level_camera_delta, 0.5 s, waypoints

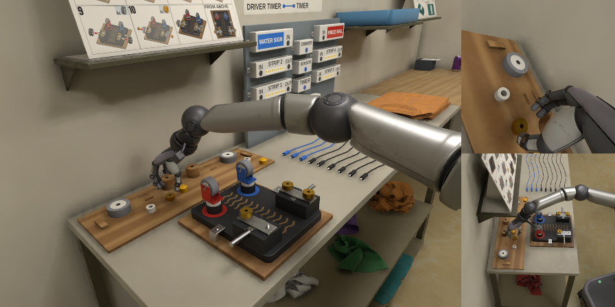R -176 383 684, 0 100 -1, -91 1 42, 36, tips 13 15 104, 20 64 105, 5 63 105, -9 34 55. Base. Camera 426, -2 40 92, 100 5 0

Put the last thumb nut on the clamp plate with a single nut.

R499528500501499501500t500500500i500500500r500500500 B500500500
